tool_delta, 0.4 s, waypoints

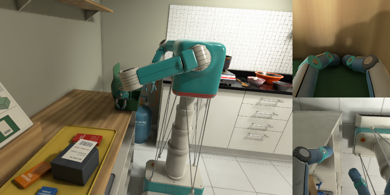R 52 487 1374, -14 98 -11, 64 0 -77, 37, tips 0 -26 123, 96 0 108, 0 25 123, -90 0 114. L -135 479 991, -8 100 -2, -76 -8 -65, 10, tips 0 12 122, 12 0 123, 0 -11 123, -11 0 122. Base. Camera 1303, 3 37 93, 100 -7 0

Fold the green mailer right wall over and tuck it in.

R473482461496515469501t500500500i499500501m500501501r494500494 L500499500499500501491t501475481i470499477m503533472r527499481 B500500500
